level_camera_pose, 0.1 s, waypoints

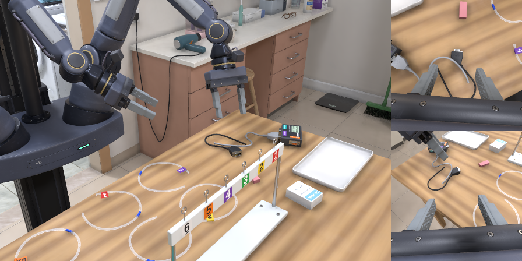R -121 454 957, 85 53 1, 2 0 -100, 70. L 98 490 1004, 15 90 -42, -94 0 -33, 62. Camera 605, 0 48 88, 100 0 0
R470614489585553501502500400070 L524623501515590458406500467062

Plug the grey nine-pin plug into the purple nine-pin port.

R470614489585553502502500400070 L524615504514590459406500467070
